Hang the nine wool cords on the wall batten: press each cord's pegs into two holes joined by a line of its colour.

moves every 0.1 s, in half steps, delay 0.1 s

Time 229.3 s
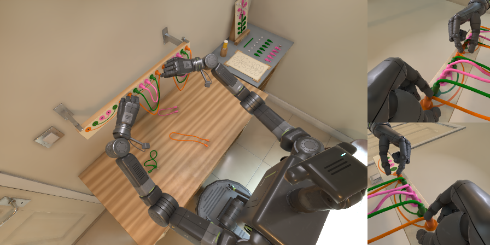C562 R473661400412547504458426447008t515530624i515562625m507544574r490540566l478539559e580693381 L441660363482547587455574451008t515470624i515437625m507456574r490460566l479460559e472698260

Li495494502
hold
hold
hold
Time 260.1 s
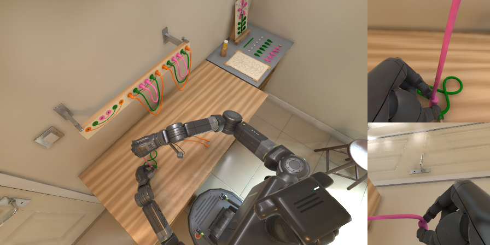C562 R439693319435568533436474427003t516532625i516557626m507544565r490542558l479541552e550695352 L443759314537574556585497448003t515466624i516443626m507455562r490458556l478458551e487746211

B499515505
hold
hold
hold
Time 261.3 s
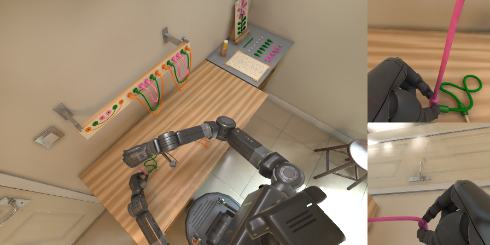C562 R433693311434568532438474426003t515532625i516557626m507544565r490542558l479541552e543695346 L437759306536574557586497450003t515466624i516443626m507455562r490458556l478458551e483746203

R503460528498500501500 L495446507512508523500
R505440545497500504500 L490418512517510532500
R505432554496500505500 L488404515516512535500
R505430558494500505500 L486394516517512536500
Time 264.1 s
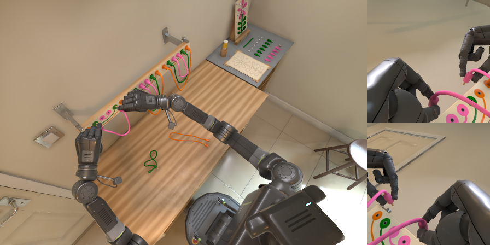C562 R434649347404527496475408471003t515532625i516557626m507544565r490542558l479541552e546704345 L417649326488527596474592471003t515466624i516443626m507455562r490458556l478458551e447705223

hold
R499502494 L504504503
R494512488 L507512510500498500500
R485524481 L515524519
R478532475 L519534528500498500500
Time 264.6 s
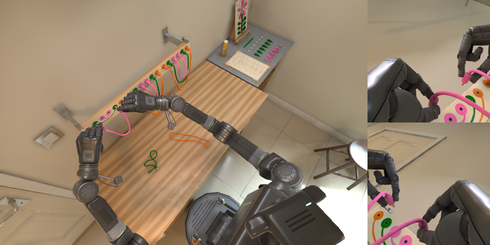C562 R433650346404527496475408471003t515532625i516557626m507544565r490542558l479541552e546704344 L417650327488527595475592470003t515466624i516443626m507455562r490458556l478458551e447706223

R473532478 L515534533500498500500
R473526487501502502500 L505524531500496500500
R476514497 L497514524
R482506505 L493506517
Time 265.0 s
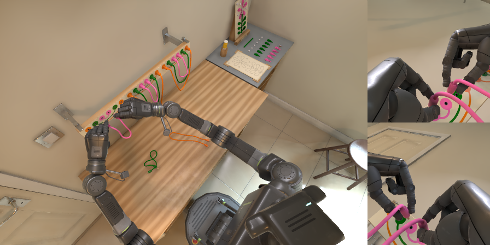C562 R428656342404527496475408470003t515532625i516557626m507544565r490542558l479541552e543708340 L419656333486527595475592470003t515466624i516443626m507455562r490458556l478458551e451709227

R491498505 L494500510
Lt502486495i503515494r500499500
hold
hold
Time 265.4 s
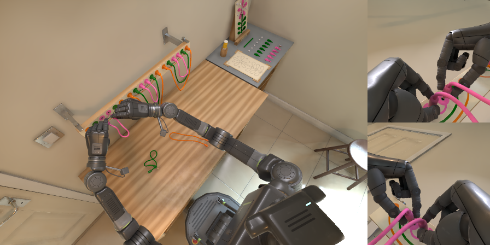C562 R425657343404527497475408470003t515532625i516557626m507544565r490542558l479541552e540707338 L417658336486527595476592470003t515467624i516443626m507455562r490458556l478458551e451709229

L501496497
hold
hold
hold
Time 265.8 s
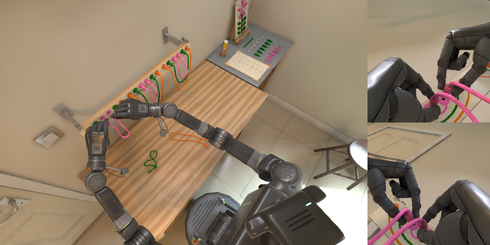C562 R425657343404527497475408470003t515532625i516557626m507544565r490542558l479541552e540707338 L417658336486527595476592470003t516467624i517444625m507455562r490457556l478458551e451708229

hold
R501496502 L502494499
R499496503 L500492500501498502500
R497496504 L496492502
R496496502 L496496502
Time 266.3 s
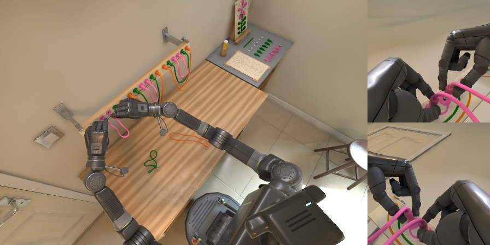C562 R425657344404527497475408470003t515532625i516557626m507544565r490542558l479541552e540707338 L417657336485527595475592470003t516467624i517444625m507455562r490457556l478458551e451708230

R497498504 L497496504
R497498504 L497498504
hold
hold
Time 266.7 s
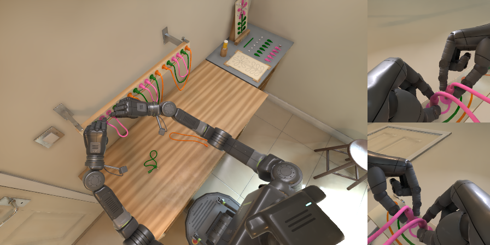C562 R424657344404527497475408470003t515532625i516557626m507544565r490542558l479541552e539706337 L416657337485527595475592470003t516467624i517444625m507455562r490457556l478458551e451707231

hold
Rt501510497i501492497 L503498501t501481494i502516493
R500498500t501513496i502488496m500500499r500501499 L501500502t502474490i503523489m500500501
R499500503l500500499 L499500503t503473489i504524488
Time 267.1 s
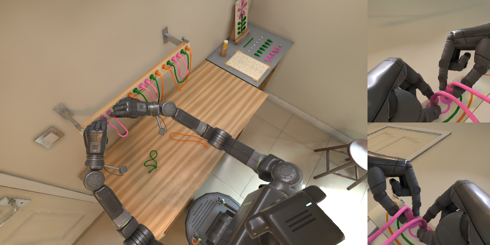C562 R424657344404527497475408470002t515533624i516557626m507544565r490542558l479541552e539706337 L416657337485527595475592470003t517467624i517444625m507455562r490457556l478458551e451707231

R497500504m500501498r500501498 L497500504
R495502507 L494502505
R491502509t502515495i503485494 L490504507
R489502510t502518494i503482493l500501500 L487504509
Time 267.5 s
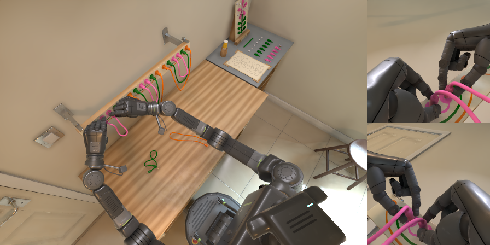C562 R423657345404526497476408470002t515533624i516557626m507545563r490543556l478541551e538706336 L415657338485527595475592470002t518466624i516444625m507455563r490457556l478458551e452707232

R489504510t502520492i503480491 L485504510t500475490i505525488m500500499
Rt502523491i504478490
Rt502525490i503475488
Ri500473487
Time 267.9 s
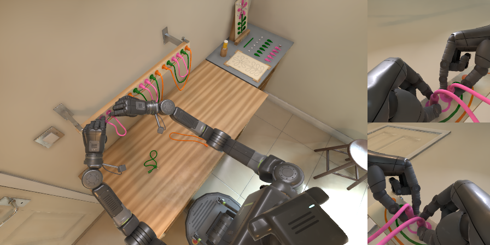C562 R422658346404526496476408470001t516535624i519557626m507545563r490543556l478542551e536705335 L414657338485527595475592470002t518466624i516444625m507455562r490457556l478458551e452706234

R494502505m500500499
Rt504525490i505474488
hold
hold
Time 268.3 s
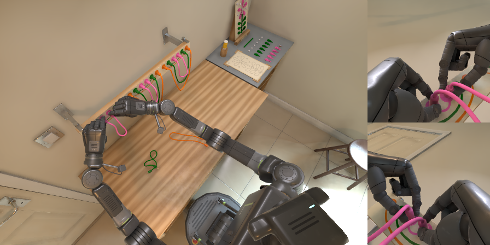C562 R422657346404526496476408470001t515534624i516556626m507545562r490543556l478542551e536705335 L414657338485527595475592470002t518466624i516444625m507455562r490457556l478458551e452706234

R496502505t502514495i503485494 L493504504t499486495i503515494
R497502504t500501500i500499500 L495502503t500499500i500501500
R499500503t500499500i500501500 L496500502t500501500i500499500
R502500499t499499500i499501500 L501498497t500501500i499499500
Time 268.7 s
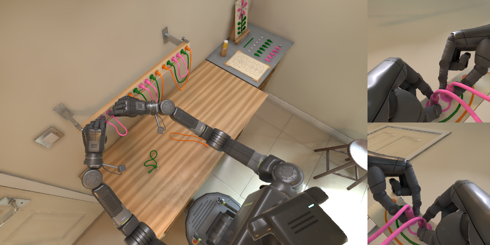C562 R422657346404526497476408470003t516533624i516558626m507545562r490543556l478542551e536705336 L414657338485527595475592470004t518467624i516442626m507455562r490457556l478458551e452706233

R514498488t500498499i500501499e519506515 L515496485t500502499i500499499
R529498474t500497500i500501499e531514520 L533494472t500503500i500498500
R545498461502500499500t500496500i500505499m500500502r500498502l500499501e542520524 L549496459t500503500i500498499
R550500458t499499500i499505499m500498507r500497504l501498505e544524520 L553500454
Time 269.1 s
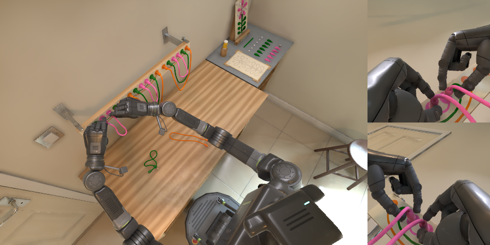C562 R425658344404527497475408470007t516531624i516560626m507545562r490543556l478542551e540706338 L417657336485527595475592470007t518470624i516440625m507455562r490457556l478458551e451708230

R540510473i499504500m500499505r500498506l500499503e536522513 L536512461500502500500t499500500i499498500m500500502r500502502l500501501
R523520488500498500500i500501500m499499507l501498505 L515524477500504500500t498499500i499498500m500503505r500501504l500501503
R506520503i500499500m499500505r500500503l500500503 L496524493499506498500m500501505l500501503
R497514511499498498500m500500505r500500502l500500502 L488516504t498500500i500499500m499501508r500501507l501502506
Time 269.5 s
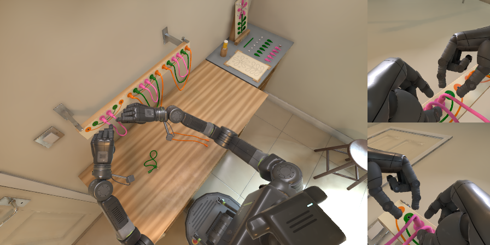C562 R432661339404527497475408470009t515530624i515565625m506544570r490540562l478540556e547711341 L423660329486527595475592470008t517470624i515437625m507456565r490459559l478459553e451714222

R489506514t500500501r500500502l500500502 L486504507r500501505l501501503
R487498514i500499500m500500502r500500502 L485500510m499500505r500501505l500500503
R487496514r500500502 L487498514m500500502l500500502
R486496512r500500502l501500501 L487498514m500500502
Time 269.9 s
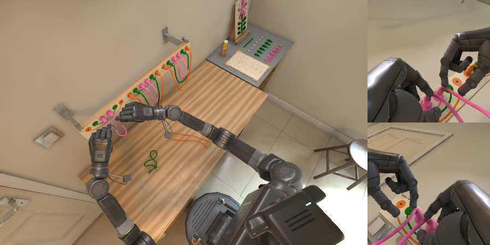C562 R429662342404528496474408470008t515530625i515563625m506543574r490540564l478540558e545711340 L420662331488528595475592470009t516470624i515437625m506457572r490460565l478460557e452714224

R488498511 L488496511
R488496508l501499501 L488496511l501500501
R486500512 L484500513
R481502516i498504501 L481504515
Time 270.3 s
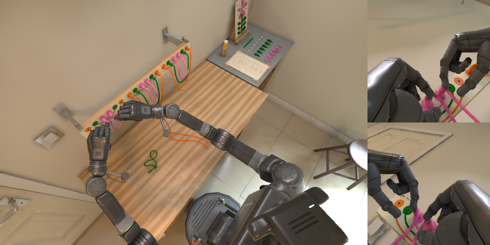C562 R427661343404528496475408470006t515530625i516560624m506543574r490540566l479539560e542710338 L418661332488527596474592471008t516470624i516438625m506457574r490460566l479461559e452712227

R480506522 L475508517i498498501
R478508523i498505502 L473510521i498497501
R478510523i498507502 L473512521497498499500
R478512523 L472514519i497497501
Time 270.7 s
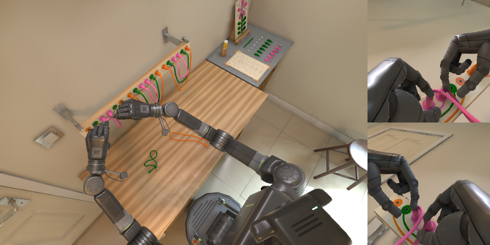C562 R426661344404527495476408469006t515530625i516559624m506543574r490540566l479539560e540708337 L417660333489526596473592472008t516470624i516439625m506457574r490460566l479461559e453710230

Ri497509502 L472516519i497496501
Ri497509502 Li496495501
Ri497509502 Li497495501
Ri497510502 Li496493501
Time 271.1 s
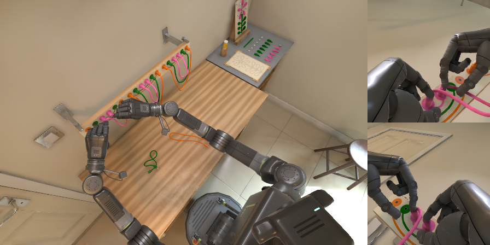C562 R426661345404527495476408469006t515530625i516560625m506543574r490540566l479539560e539708336 L417661334489526596473592472007t515470624i516440625m506457574r490460566l479461559e453709231

Ri496511502
Li496492502
Ri496512502 Li496492502
Li496491502
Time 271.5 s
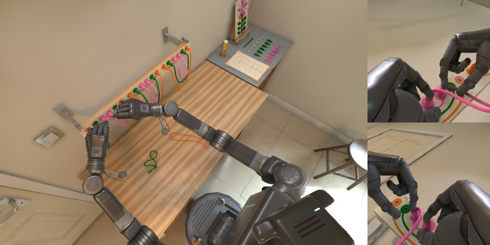C562 R426661345404527495476408469007t515530625i516561625m506543574r490540566l479539560e539708336 L417661334489526596473592472007t515470624i516439625m506457574r490460566l479461559e453709232

Ri496513502
Li496490502
Ri496514502
Li496489502
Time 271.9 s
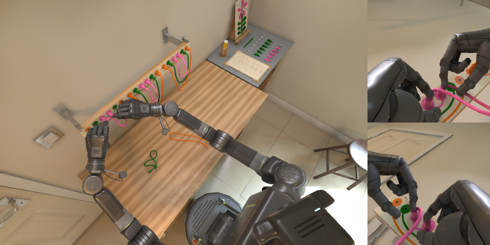C562 R426661345404527495476408469007t515530625i516561625m506543574r490540566l479539560e539708336 L417661334489526596473592472007t515470624i516439625m506457574r490460566l479461559e453709232

Ri496514502
Ri496515502 Li496488501
Li495488501
Ri495515502 Li495487501
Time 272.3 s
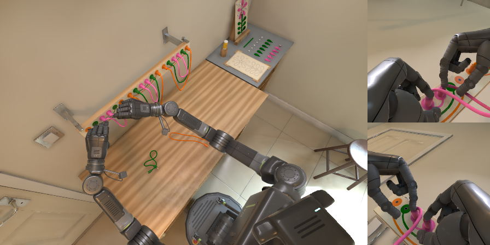C562 R426661345404527495476408469007t515530625i516562625m506544574r490540566l479539560e539708336 L417661334489526596473592472008t515470624i515439625m506457574r490460566l479461559e453709231

Ri495515502
Ri495516502 Li495487502
hold
Li495487502
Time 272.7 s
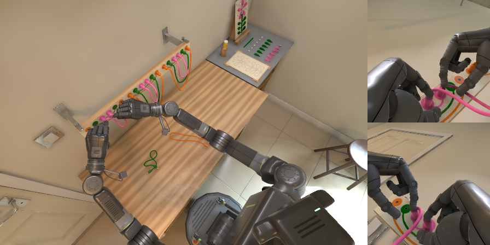C562 R426661345404527495476408469007t515530625i515562625m506544574r490540566l479539560e539708336 L417661334489527596473592471008t515470624i515438625m506457574r490460566l479461559e453709231

Lt500501500i495485502
R484506513t500495500i495522501 L483504511t500505500i495480501
R495500503t500494499i495525500 L496496502i495479501e491504478
R515494494t500494500i495525500 L506492490i495479501e487508466
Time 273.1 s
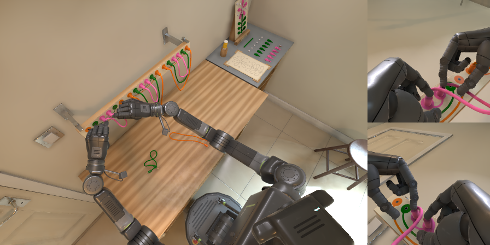C562 R426661345404527495476408469011t515528625i515565625m506544574r490540566l479539560e539708336 L417661334489527596473592471012t515473624i515436625m506457574r490460566l479461559e453709231

R539488484i496523500 L514488475i495480500
R570488475497502499500 L523484457495492498500
R599502465493502495500i500498500e601518551 L538480438488484499500i496483500
R609522466489504492500i503484500 L551500433480478501500i500501500
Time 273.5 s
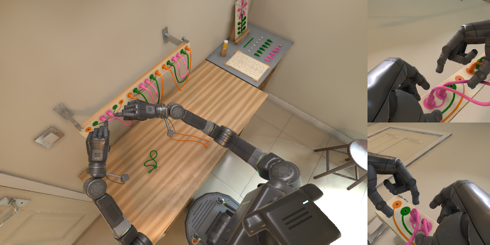C562 R434661343404529496473408471027t514524625i512589626m506543574r490540566l479539560e548711342 L418661329485531594476591467023t515475624i513417626m506457574r490460566l479461559e450712223

R603542476484504490500i503483500 L553522441476474501500i502513500e483502414
R585560490480504488500i502489499 L541546458475472499500i503515500
R572570503477506487500 L527560475475470499500
R565576507477508485500 L519568485475470499500i501506499
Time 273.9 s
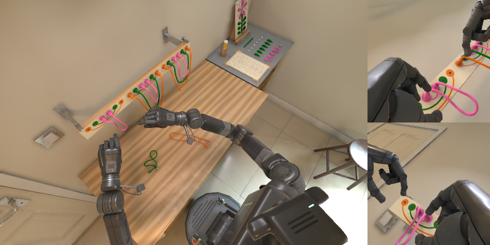C562 R454670339406535496466408482019t515523625i515571625m506543574r490540566l479539560e569718347 L428667318469545584483584449018t515475624i515428626m506457574r490460566l479461559e447713206

R562572506477508485500i500499500 L518568491475470499500
R559566505477508485500 L518568491473470500500
R556566505477508485500e555546462 L517570493473470500500
R553564506476508483500e550540461 L515570494473470500500
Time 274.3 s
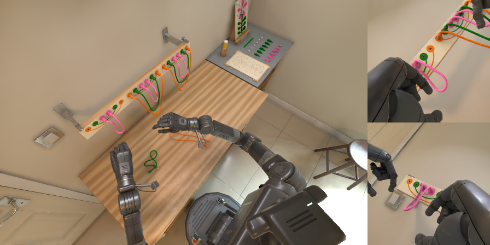C562 R467685340410544495456410499018t515524625i515570625m506543574r490540566l479539560e583729341 L431682315453559566495573432016t515475624i516432625m506457574r490460566l479461559e454722208

R548564506475508482500 L512574498473470500500
R546558506473508483500 L513572500473470500500
R544556506473508483500 L513572500473470500500
R541554506473510483500 L513572500474470502500
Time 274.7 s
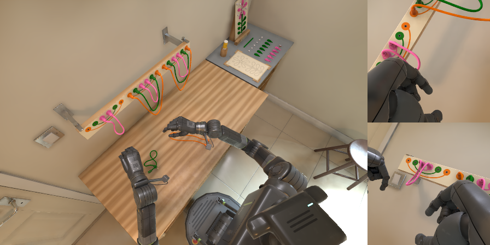C562 R477699342416553491446417518018t515524625i515570625m506543574r490540566l479539560e593736333 L433697315442569544511560421016t515475624i516432625m506457574r490460566l479461559e460728214

R539552505473510483500 L512574501474470502500
R536548504473510483500 L512574501473470500500
R534544505473508483500 L512574501473472500500e512500528
R532540506472510481500 L511576503473472500500e491484522
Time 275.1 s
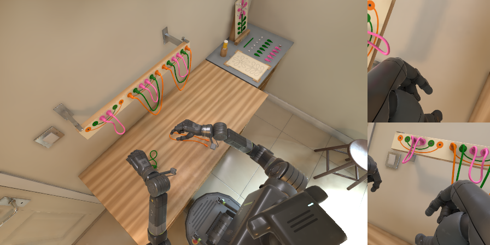C562 R485709343422561486439430537018t515524625i515570625m506543574r490540566l479539560e600740327 L435713314435574518528545415016t515475624i516432625m506457574r490460566l479461559e467732220

R528538506472510481500 L507574501473470500500e488478524
R524534503471510479500 L507574501473470500500e507488535
R522532504471510479500 L508574503473470500500e524500542
R520526503469510480500 L509576504475470499500
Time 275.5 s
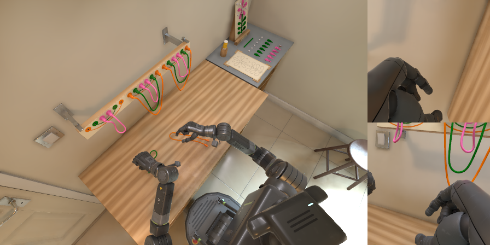C562 R490717344429567478433448553018t515524625i515570625m506543574r490540566l479539560e603742323 L437728314434575490545529416016t515475624i516432625m506457574r490460566l479461559e466729225

R518524504470510482500 L508576503475470499500
R515520503470510482500 L508576503475472499500
R513516502469510480500 L508578503473472500500e532492549
R507510501468510478500 L507572501476474501500e521482545
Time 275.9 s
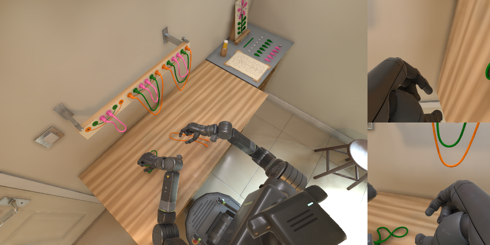C562 R494723345437571468432470567018t515524625i515570625m506543574r490540566l479539560e602742323 L438744314439571464562514423016t515475624i516432625m506457574r490460566l479461559e473730235

R504506500468510478500 L504562500480478501500e512476541
R502504499472510481500 L502546499488486499500e505480527
R500502500478508484500 L504532498e500490513
R499498498486506489500 L503518496e496496502
